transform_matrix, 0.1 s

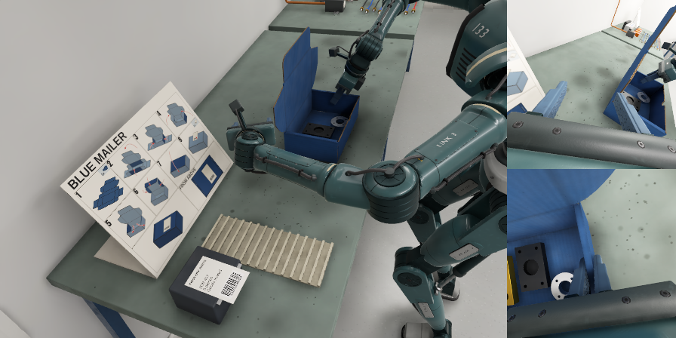R 469 -112 58, 45 -1 -89, -1 -100 1, 9. L 593 244 182, 38 -86 -34, -91 -42 5, 75. Base. Camera 195 972 773, 37 -65 -67, -91 -40 -11
right matrix: 0.895 -0.013 0.446 0.469 -0.007 -1.000 -0.014 -0.112 0.446 0.010 -0.895 0.058; gripper: 0.009
left matrix: 0.183 -0.905 0.384 0.593 -0.291 -0.423 -0.858 0.244 0.939 0.046 -0.341 0.182; gripper: 0.075
base: 0.000 0.000 0.000

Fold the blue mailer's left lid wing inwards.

right matrix: 0.895 -0.011 0.445 0.469 -0.005 -1.000 -0.014 -0.112 0.445 0.010 -0.895 0.058; gripper: 0.007
left matrix: 0.089 -0.932 0.352 0.618 -0.248 -0.363 -0.898 0.245 0.965 -0.007 -0.263 0.181
